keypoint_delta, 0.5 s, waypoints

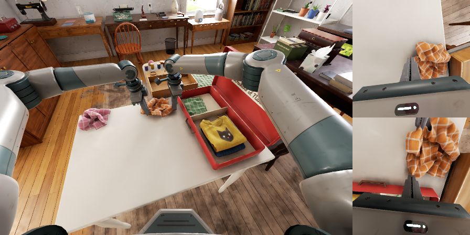R -11 540 564, -1 100 0, -27 0 96, 2. L -165 537 523, 15 99 5, -8 -4 100, 2. Base. Head 0 48. Camera 585, 0 75 67, 100 0 0

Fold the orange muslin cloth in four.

R497412498491500503499500495 L477415522499500495499499504 B500500500
